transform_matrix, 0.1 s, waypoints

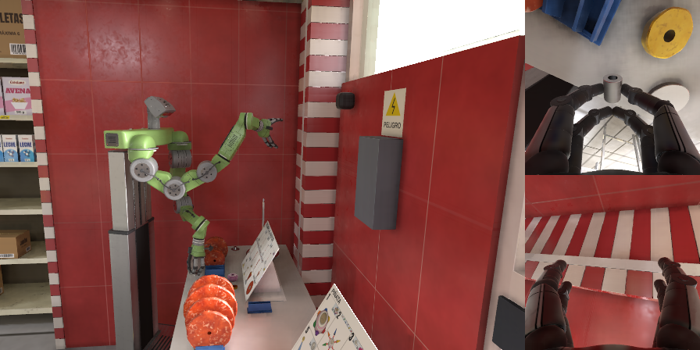R 647 178 772, 44 86 -26, 12 23 97, 126, tips 18 -74 147, 18 74 147, -18 74 147, -18 -74 147. L 274 -86 60, -11 -12 -99, 73 -69 0, 19, tips 19 17 147, 18 -18 146, -18 -7 143, -18 7 143. Base. Camera 919 -1637 864, -18 97 -17, 98 19 1
right matrix: -0.887 0.122 0.445 0.647 0.461 0.227 0.858 0.178 0.004 0.966 -0.258 0.772; gripper: 0.126; thumb: 0.018 -0.074 0.147; index: 0.018 0.074 0.147; middle: -0.018 0.074 0.147; ring: -0.018 -0.074 0.147
left matrix: 0.678 0.726 -0.113 0.274 0.716 -0.687 -0.121 -0.086 -0.166 0.001 -0.986 0.060; gripper: 0.019; thumb: 0.019 0.017 0.147; index: 0.018 -0.018 0.146; middle: -0.018 -0.007 0.143; ring: -0.018 0.007 0.143
base: 0.000 0.000 0.000

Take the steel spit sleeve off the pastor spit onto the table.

right matrix: -0.892 0.112 0.439 0.647 0.453 0.233 0.861 0.178 -0.005 0.966 -0.259 0.773
left matrix: 0.678 0.727 -0.113 0.274 0.717 -0.687 -0.121 -0.086 -0.165 0.001 -0.986 0.050; gripper: 0.005; thumb: 0.019 0.008 0.143; index: 0.018 -0.005 0.142; middle: -0.018 -0.004 0.142; ring: -0.018 0.004 0.142
